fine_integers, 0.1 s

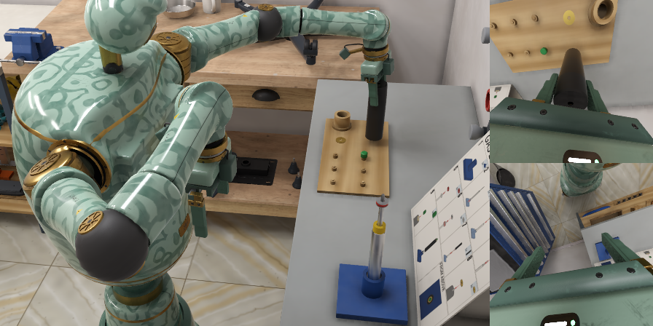R 283 -161 360, 0 0 -100, 0 100 0, 110. L 494 613 167, 13 -3 -99, 24 97 0, 50. Base. Camera 610 -969 1099, -25 76 -60, 96 28 -4
28279,-16106,35966,-5,-31405,12,11000,49412,61264,16668,3655,29827,-179,4980,0,0,0

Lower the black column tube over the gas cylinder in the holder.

28241,-16173,35964,-6,-31412,1,11000,49607,59371,18108,3653,29821,-170,3941,4,6,0
